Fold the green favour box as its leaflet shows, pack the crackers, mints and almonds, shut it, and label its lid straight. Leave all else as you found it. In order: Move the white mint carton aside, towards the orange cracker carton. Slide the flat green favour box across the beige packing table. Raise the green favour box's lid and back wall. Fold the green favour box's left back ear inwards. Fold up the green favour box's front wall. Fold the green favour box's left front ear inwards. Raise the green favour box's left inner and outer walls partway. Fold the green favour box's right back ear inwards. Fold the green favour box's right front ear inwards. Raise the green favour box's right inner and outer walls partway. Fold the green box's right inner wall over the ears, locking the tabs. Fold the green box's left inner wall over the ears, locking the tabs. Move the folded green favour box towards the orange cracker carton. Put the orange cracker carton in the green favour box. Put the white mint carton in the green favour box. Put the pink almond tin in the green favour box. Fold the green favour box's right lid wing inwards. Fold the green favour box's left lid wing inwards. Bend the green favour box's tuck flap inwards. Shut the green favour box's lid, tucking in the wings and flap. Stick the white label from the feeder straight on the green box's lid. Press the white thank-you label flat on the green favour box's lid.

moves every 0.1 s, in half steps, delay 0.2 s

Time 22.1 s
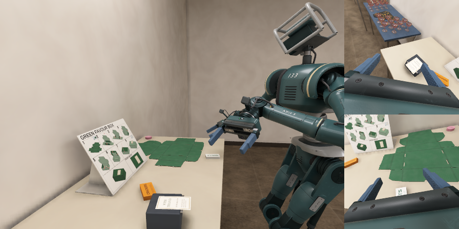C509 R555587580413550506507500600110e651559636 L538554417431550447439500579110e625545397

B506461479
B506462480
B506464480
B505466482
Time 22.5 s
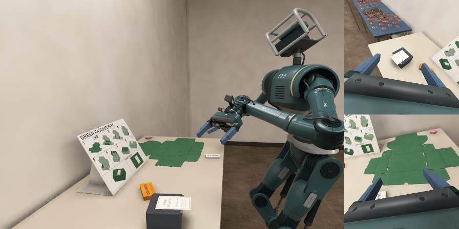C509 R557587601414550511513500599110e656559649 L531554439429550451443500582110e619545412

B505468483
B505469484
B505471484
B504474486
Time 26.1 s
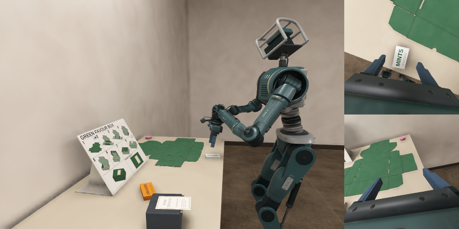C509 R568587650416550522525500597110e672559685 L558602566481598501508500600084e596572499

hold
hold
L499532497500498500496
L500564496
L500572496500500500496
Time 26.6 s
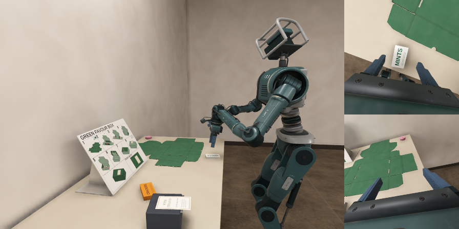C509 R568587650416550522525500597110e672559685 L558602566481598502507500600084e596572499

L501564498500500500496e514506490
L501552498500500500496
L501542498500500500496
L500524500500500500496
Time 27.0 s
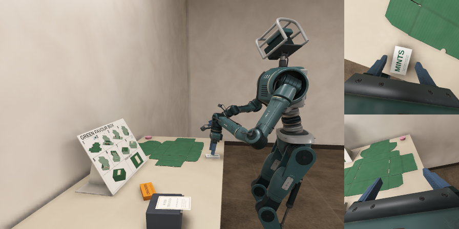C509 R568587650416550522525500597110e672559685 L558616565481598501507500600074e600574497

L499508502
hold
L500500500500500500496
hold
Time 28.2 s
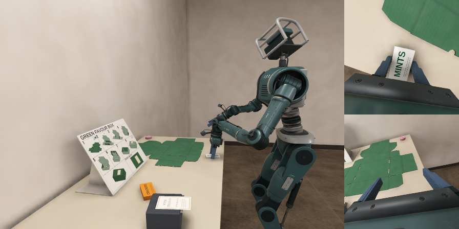C509 R568587650416550522525500597110e672559685 L558621565481598501507500600054e601575497

L500500500500500500496
hold
hold
L500500500500500500506
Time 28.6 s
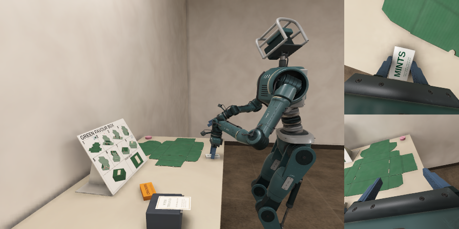C509 R568587650416550522525500597110e672559685 L558621565481598501507500600049e601575497

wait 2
L497464493
L490432482
L472440454
L460472425
L453492411
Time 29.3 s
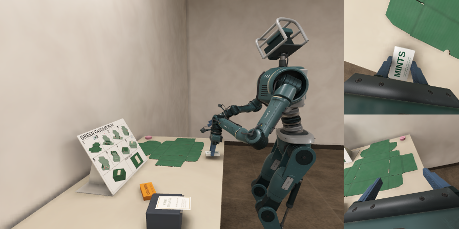C509 R568587650416550522525500597110e672559685 L557612563481598501507500600049e599572494

L452498408
L452500408
L452500408
L452500408
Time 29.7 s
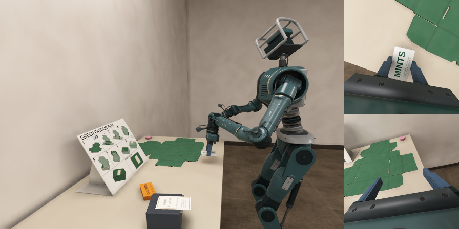C509 R568587650416550522525500597110e672559685 L548610546481598501507500600049e599569484

L451500409
L451498409
L450498407
L452500408
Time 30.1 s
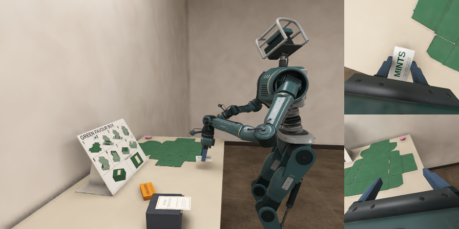C509 R568587650416550522525500597110e672559685 L537610525481598501507500600049e601562471

L452500408
L450498407e494470475
L451502409
L458522424
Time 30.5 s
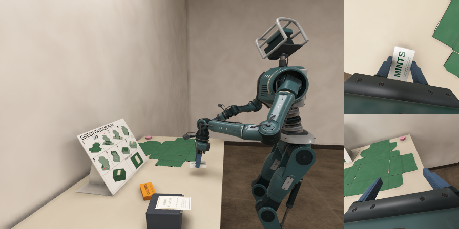C509 R568587650416550522525500597110e672559685 L526610505481598501507500600049e601556465

L468544439
L484550466
L495542490
L500526500
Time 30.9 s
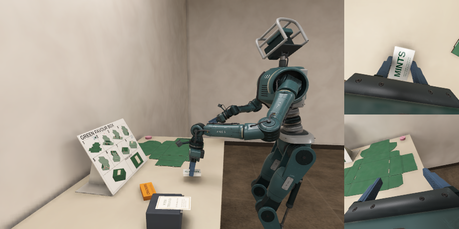C509 R568587650416550522525500597110e672559685 L518616490481598501507500600049e599555466

hold
hold
hold
L502500501500500500515
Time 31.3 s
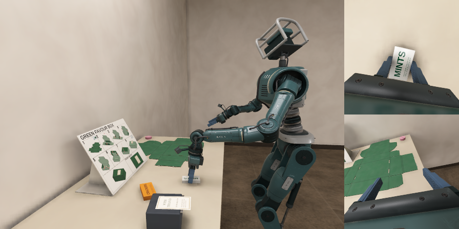C509 R568587650416550522525500597110e672559685 L518621490481598501507500600049e599556467

hold
hold
hold
hold
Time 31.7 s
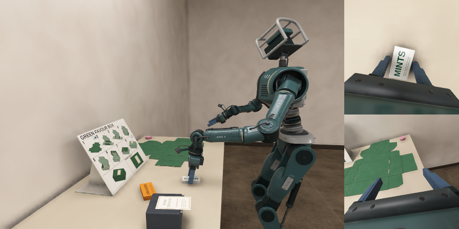C509 R568587650416550522525500597110e672559685 L518621490481598501507500600064e599556467

hold
L499480502
L499444502
L492422516501502503500
L480426542503504507500
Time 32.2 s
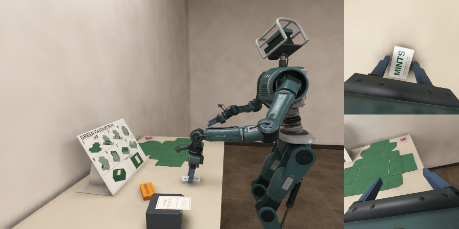C509 R568587650416550522525500597110e672559685 L518616490481598501507500600064e599555465

R482502505499500494489 L467444567502506511496
R453506515499500487500 L459462583501508513500
R427508522497500482481 L456476591501508513500
R418508524495500478500 L456480595503506514496
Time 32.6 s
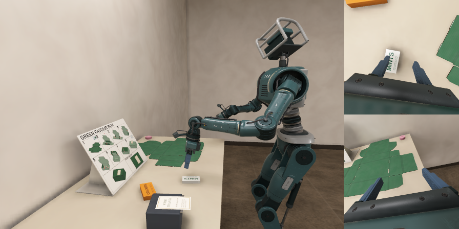C509 R563587651418553522525500597099e668559684 L512603502474597503511500599060e594554469

R417508526495500478484 L457480594502506515500
R417508526495500478500 L458478592502508515496
R416508525495500478484 L455476592502508515500
R416506525495500478500 L455476592504508517496
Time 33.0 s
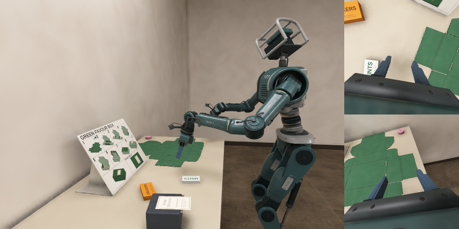C509 R546589656428566519525500597074e651559681 L503599522465593506516500599052e587555481

R417506526495500478485e411474472 L457478594504508517500
R416506527495500478500 L458478592502508515496
R419506527495502478486 L458478589503508514500
R423506524497502479500 L460478586503508514496
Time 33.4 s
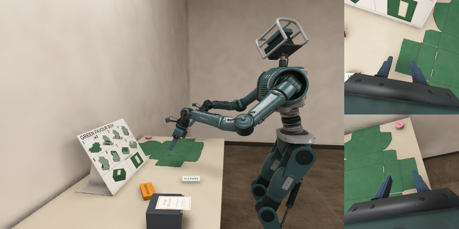C509 R531591661438577516525500597051e637556677 L495594539456589510521500598044e582555491

R443504518498500485500 L470484566502506511500
R475502510 L485492531
hold
hold
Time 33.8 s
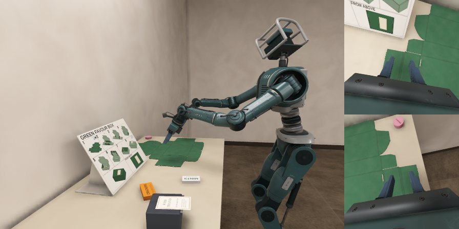C509 R517592665449585513525500597040e619548667 L487590555449585514525500597040e577552505

hold
hold
R495532485501500506488 L503532514501500506488
R492564471502500511475 L504564527502500511475
R490586463503500514500 L506586535503500514500e521534516
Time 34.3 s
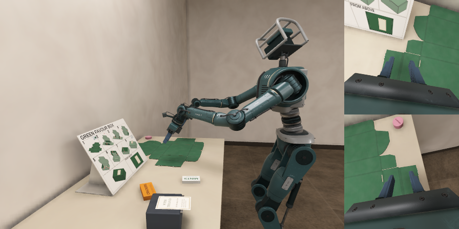C509 R517592665448584513525500597039e620550666 L487591555448585514525500597040e578553505

R488582466503500514482 L503582533503500514481
R491578466501500513500 L507580530503500514500
R493568474502500511500 L505570522502500511497
R497552486 L504552512
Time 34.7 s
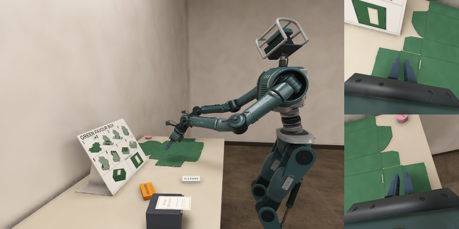C509 R515609658441579516525500597006e621558659 L489608562441579515525500597005e582559510

R499538494501500503494 L500536504501500503495
R498528499 L500528500
R500524500 L500526500
R500514500 L500516500
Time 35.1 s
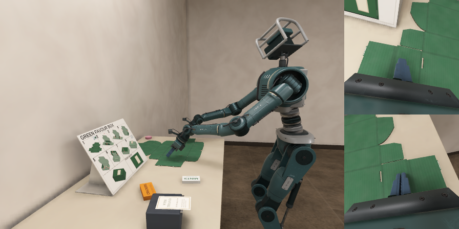C509 R514619655438577517526500597000e621560655 L489617564438577516525500597000e584561513

R503514499
hold
hold
R520514494 L519512496
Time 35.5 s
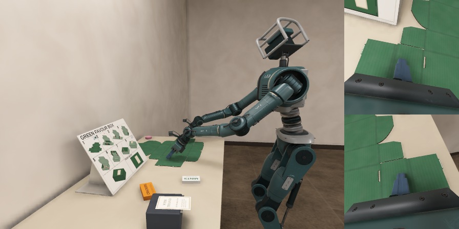C509 R514621655437576517526500597000e620560654 L489620564437576516525500597000e584562514

R541514488e534516529 L539510491
R566514483 L563512483
R581516478 L578512478
R593516476 L592512475
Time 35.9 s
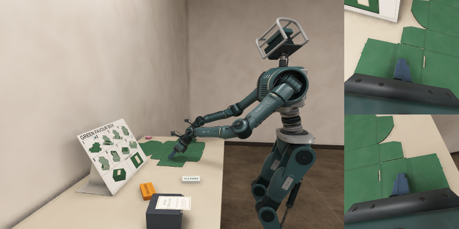C509 R520620653436575517526500597000e626563659 L495619563436575516525500597000e588566507

R599516475 L597512474e551526428
R602516475497500493500 L599512475
R604516474 L600512473
R603516476e571508531 L600512473
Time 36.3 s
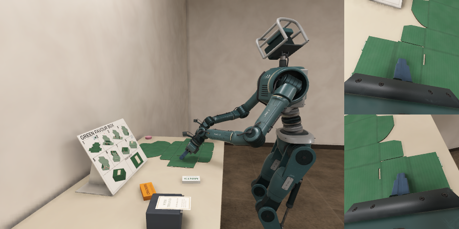C509 R538620648436575517526500597000e642569667 L514619558436575517525500597000e599572492

R604516474e569504530 L601512472
R603516473 L603512473
R603516473497500493500 L603512473
R599516475 L597512474
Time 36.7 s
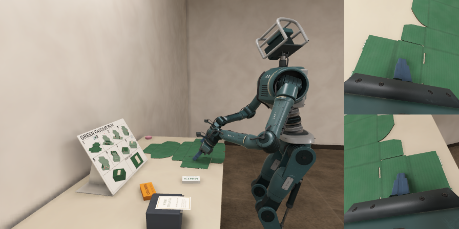C509 R556620644436575517526500597000e653570671 L532619553436575517525500597000e608574484

R593516476 L591512477
R578516481 L577512480e537492464
R565516484 L562512485
R541516491 L538512489
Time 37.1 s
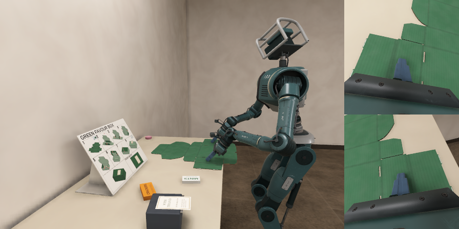C509 R575620639436575517526500597000e669570675 L552619548436575517525500597000e621574472

hold
hold
hold
R519514496499498494500 L516512494
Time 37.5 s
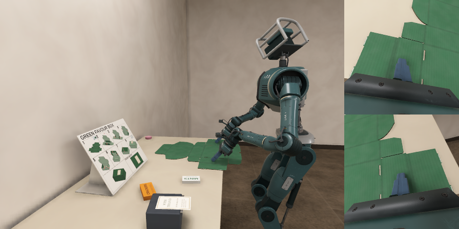C509 R579620637436575517526500597000e672569675 L556619547436575517525500597000e623574470

R528514494 L529512492
R533514493 L537512490499498494500
R531516492500498493500 L537512490
R525516494 L526512493
L515512495
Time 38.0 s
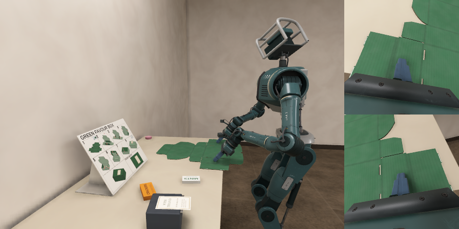C509 R582620637435575516525500597000e674569676 L559619546436575517525500597000e626574468

hold
hold
R510488495497500493510e492492509 L497484498503500492514
R514464485498500492524e486490510 L482460498509500489525
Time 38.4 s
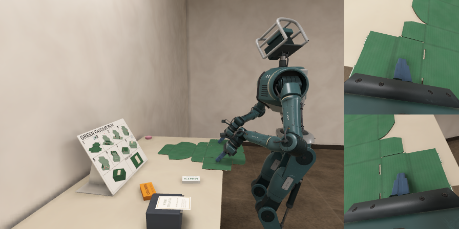C509 R584620636436575516524500597000e675568676 L562619545436575516524499597000e627573467

R510458469498500492500 L456454503519502488500
R515478450499502490529 L443470504529504485527
R519496441498502489500 L434480503532504483500
R521498437498500489525 L431480504535504482520
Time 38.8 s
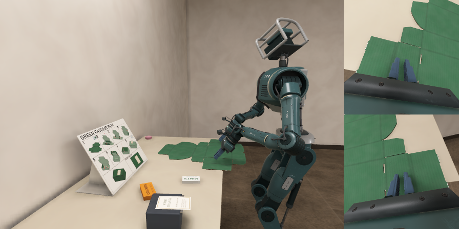C509 R587615631440579515524500597021e672569675 L556613545442578524525488596022e621569464

R521498437498500489500 L433480505535504482500
R520498439496502491520 L434480503534504484514
R520500439496502491500 L434480503534504484500
R520500439498500489518e477526454 L436480504532504483513
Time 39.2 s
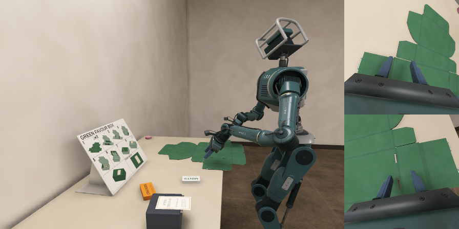C509 R591614618446583514524500597055e668576666 L542609546453576545524462589051e613563462

R520498439498500489500e473524452 L437478505533504481500
R520498439498502489519e477522450 L441478507535504482510
R520498439498502489500 L453482510536502485500
R520500439498500489516 L466486516536500488508
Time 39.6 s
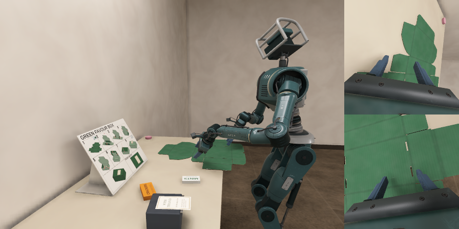C509 R595614605453587512525500597082e664582656 L528604547464568564520439577072e605560465

R517508447496500491500 L475488520536500488500
R514518459497500493504 L479488522536498488508
R508524477498500496500 L482488521535498487500
R502528494499500497503 L483490520535498487508
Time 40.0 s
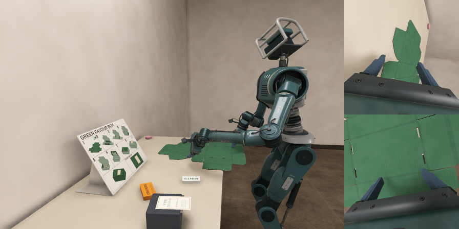C509 R599614594459590511526500597102e662585648 L521602550470555578515422561085e603564470

R498528499 L478488519535498487500
R497528501500500500503 L478490519535498487508
R499528502 L478492519535498487500
R500528500 L479498518534498488500
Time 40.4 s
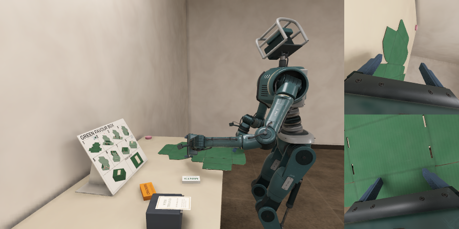C509 R600620591461591510526500597110e663585646 L516599554473534590504407536105e601569482

R500518500 L483518515524500492500
R500508500 L490538512512500496500
L497532508
hold
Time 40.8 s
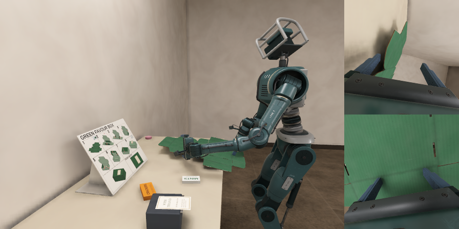C509 R599625591461591511526500597110e664586646 L513599557475517595497401517109e598571490

hold
hold
L495502523
L491502544
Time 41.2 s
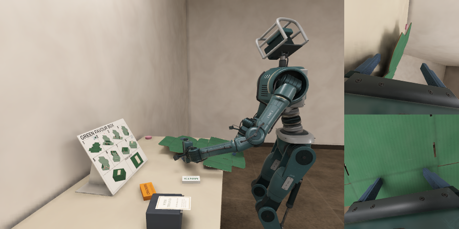C509 R599625591461591511526500597110e664586646 L513603559475516595496401515109e597571494

L490502557
L489504555
L489504555
R498496499501500503500 L488502549
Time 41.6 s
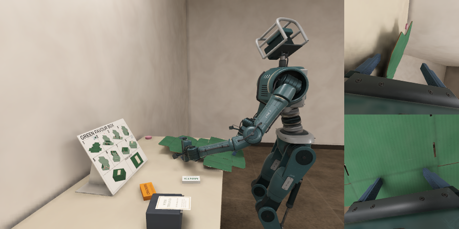C509 R599625591461591511526500597110e664586646 L511604566475516595496401515109e595571499

R487476499502500511500 L492502531
R473456497505500522500e485498502
R453462496507500530500e477498502
R438482496508500536500e478498498
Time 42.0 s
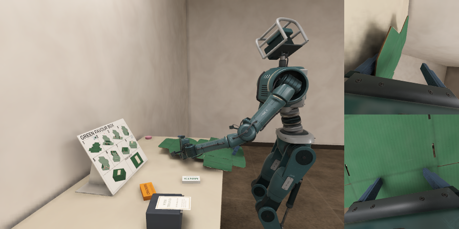C509 R599623591458590512526499597110e664586646 L509604576475516595496401515109e591569507

R431492496508500536500e479498496 L500500500
R428494497508500536500e478496493
R431498496508500536500e479498492
R440504497508500531500e480498490
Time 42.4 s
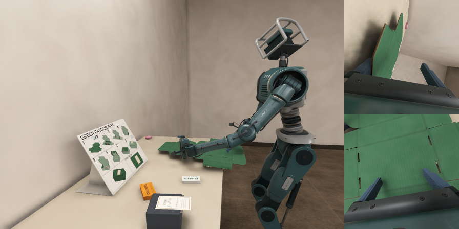C509 R585617591436575517526500596110e657585645 L509604576475516595496401515109e591569506

R461512499506500520500
R481522500502498511500
R494526501
R499528502 L503494499500502500500
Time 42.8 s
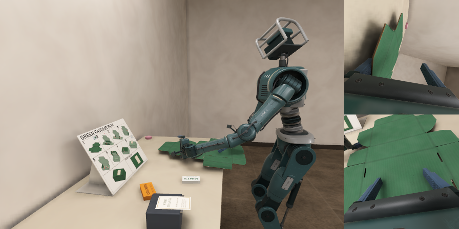C509 R574619591423560521526500596110e655585643 L509604576475516595496401515109e591569507

R502524501 L514466497502506508500e513508468
L530438493502510515500
L543420492502512520500
L548418492502514523500
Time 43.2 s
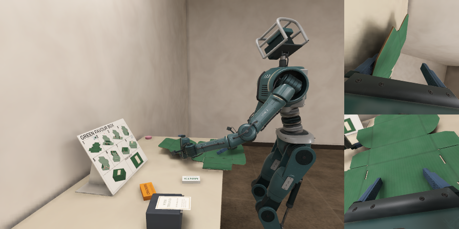C509 R572620591421557521526499597110e655585643 L510602576476515596499401515109e592569504

L554430489503516525500
L562444488503518528500
R505524503497502493500 L570456487503518533500
L570466487503518533500e534506462
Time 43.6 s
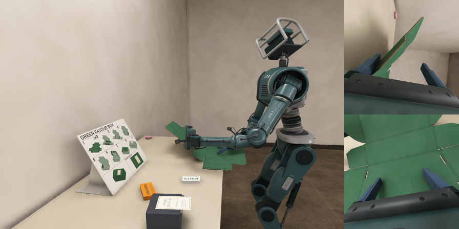C509 R573620590420556521525499597110e655585643 L522584573484509598519403512109e601573490

L571474486503518533500
L569480485501518532500
L572488484501516532500
L569496485501516532500
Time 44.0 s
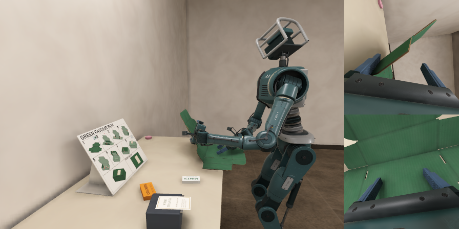C509 R572620590420556522526499597110e655585642 L537577569495505600544410507109e609575483

L570502483498514532500
L569506485498514532500
L570510483497512534500
L569516485497510534500
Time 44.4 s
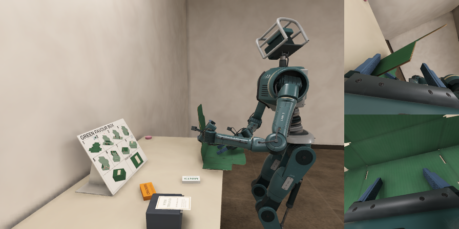C509 R572620590420556522526499597110e655585642 L552576566504505600565424502109e618576477

L569524485499508535500
L571532486499504535500e563502476
L571540486499502535500e571500479
L568546486500500533500e575502486
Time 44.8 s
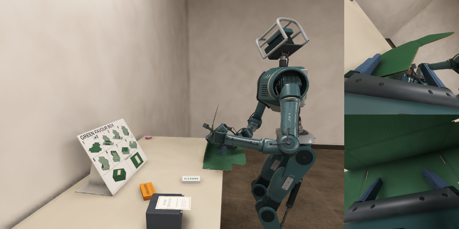C509 R572620590420556522526499597110e655585642 L565579563508508599580441498109e627577473

L565552487504498531500e579504498
L557554489505496529500
L535536494
L506510499
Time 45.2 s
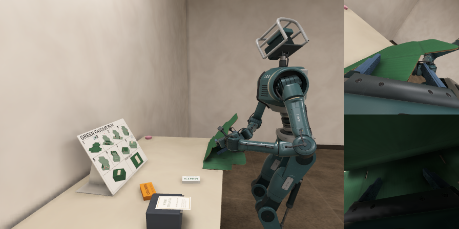C509 R573620590420556522526499597110e655585642 L581590559504508600594465499109e647577471

L469476508498500485500
L437452517495498471500
L415440522495498463500
L409444523494496461500
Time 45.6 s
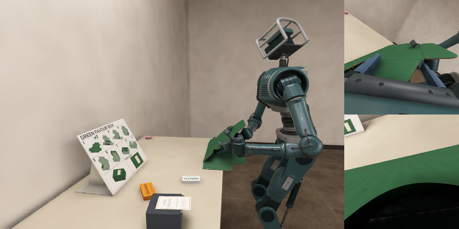C509 R573620590420556522526499597110e655585642 L582591559503508600594467500109e646578471

L406456525494494461500
L403474526493490462500
L399484517493488462500
L400488500495488463500
